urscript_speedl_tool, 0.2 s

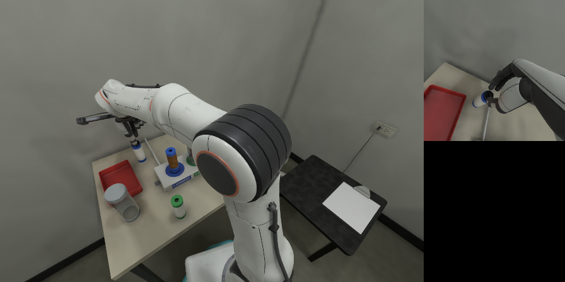R -349 464 535, -2 100 3, -44 -4 90, 26, tips 21 45 177, 33 87 178, 8 98 179, -14 58 86, -30 57 77. Camera 609, 0 67 74, 100 0 0

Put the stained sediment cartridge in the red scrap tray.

speedl(in_tool([-0.007, -0.009, -0.102, 0.14, 0.01, 0.01]), a=5)
rq_move(158)
set_thumb([0.000, -0.047, 0.000])
set_index([0.000, 0.049, 0.000])
set_middle([-0.001, 0.048, -0.004])
set_ring([0.000, 0.000, 0.000])
set_little([0.000, 0.000, 0.000])
